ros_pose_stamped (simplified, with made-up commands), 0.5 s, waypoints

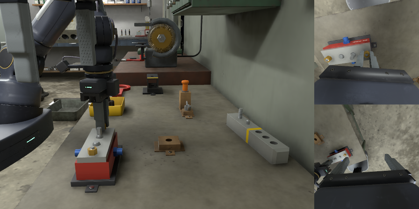R 530 -251 273, 0 0 -100, 0 -100 0, 110. L 429 32 81, 0 0 -100, -5 100 0, 16. Camera 721 -527 313, -25 93 -28, 97 26 -1
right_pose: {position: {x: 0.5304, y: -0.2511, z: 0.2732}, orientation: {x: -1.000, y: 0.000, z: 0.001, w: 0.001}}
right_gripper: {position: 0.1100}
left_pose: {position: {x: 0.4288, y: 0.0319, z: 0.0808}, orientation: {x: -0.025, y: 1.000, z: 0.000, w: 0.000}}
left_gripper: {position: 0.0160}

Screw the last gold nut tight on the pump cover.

right_pose: {position: {x: 0.5302, y: -0.2512, z: 0.2732}, orientation: {x: -1.000, y: 0.000, z: 0.000, w: 0.000}}
left_pose: {position: {x: 0.4287, y: 0.0322, z: 0.0812}, orientation: {x: -0.006, y: 1.000, z: 0.000, w: 0.000}}
left_gripper: {position: 0.0280}
